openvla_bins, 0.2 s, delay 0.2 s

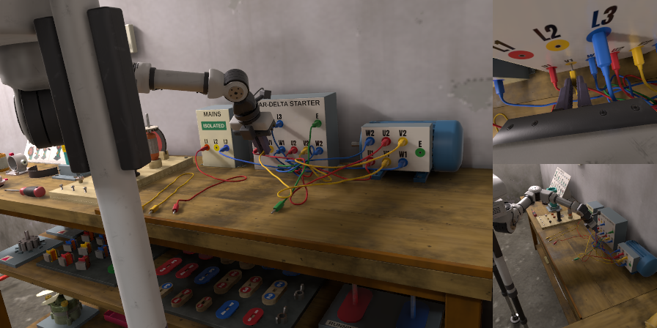R 50 -42 1155, 34 69 64, 86 5 -51, 10. Base. Camera 343, -11 -96 -26

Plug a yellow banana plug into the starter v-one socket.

131 127 133 129 129 128 0 128 128 128
